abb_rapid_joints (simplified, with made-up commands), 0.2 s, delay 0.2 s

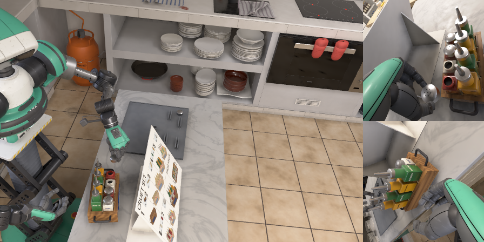R joints -52 67 24 126 121 -37 52, 323 -194 139, -2 100 -7, 68 -4 -74, 30, tips 15 24 125, 21 70 125, 4 69 125, -12 70 122, -28 72 109. L joints 47 40 -53 122 44 -78 31, 431 46 159, -1 -1 -100, -84 55 0, 19, tips 15 -20 124, 15 -64 125, 7 -45 63, -10 -43 56, -22 -42 50. Torso joints 348. Base. Camera 917 -818 1232, -19 73 -66, 94 32 9
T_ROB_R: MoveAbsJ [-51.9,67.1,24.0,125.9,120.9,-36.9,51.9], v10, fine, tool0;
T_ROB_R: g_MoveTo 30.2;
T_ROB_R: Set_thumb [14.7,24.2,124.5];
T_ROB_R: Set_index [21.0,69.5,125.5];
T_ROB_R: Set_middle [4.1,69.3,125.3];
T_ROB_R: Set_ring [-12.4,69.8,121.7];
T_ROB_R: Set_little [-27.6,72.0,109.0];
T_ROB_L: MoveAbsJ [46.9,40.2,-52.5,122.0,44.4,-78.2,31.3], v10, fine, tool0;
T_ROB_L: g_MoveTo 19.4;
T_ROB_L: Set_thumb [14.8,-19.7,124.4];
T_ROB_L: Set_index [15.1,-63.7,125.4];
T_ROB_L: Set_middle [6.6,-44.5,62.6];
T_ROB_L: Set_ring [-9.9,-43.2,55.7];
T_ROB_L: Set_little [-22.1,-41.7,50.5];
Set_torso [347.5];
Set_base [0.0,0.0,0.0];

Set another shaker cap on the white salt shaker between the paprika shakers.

T_ROB_R: MoveAbsJ [-52.0,67.1,24.1,126.1,120.7,-36.8,52.0], v10, fine, tool0;
T_ROB_R: g_MoveTo 30.3;
T_ROB_R: Set_thumb [15.1,23.7,124.5];
T_ROB_R: Set_middle [4.1,69.2,125.4];
T_ROB_R: Set_ring [-12.5,69.8,121.8];
T_ROB_R: Set_little [-27.5,71.4,108.9];
T_ROB_L: MoveAbsJ [50.8,23.5,-59.6,110.5,32.0,-82.7,40.8], v400, fine, tool0;
T_ROB_L: g_MoveTo 4.7;
T_ROB_L: Set_thumb [15.8,-33.8,122.1];
T_ROB_L: Set_index [17.1,-50.0,121.2];
T_ROB_L: Set_middle [6.5,-44.6,62.6];
T_ROB_L: Set_ring [-10.0,-43.4,55.6];
T_ROB_L: Set_little [-21.8,-41.7,50.3];
Set_base [-0.1,0.1,0.0];
